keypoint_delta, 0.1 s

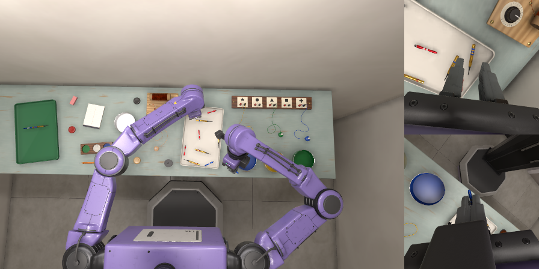R 126 990 -3, 1 90 -44, -63 -34 -70, 5. L -30 1094 236, -2 100 -1, -26 0 97, 28. Base. Camera 1169, 1 99 13, 100 -1 0

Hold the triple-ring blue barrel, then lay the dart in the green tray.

R499500500498499496504502503 L513513501504501502505501502 B500500500
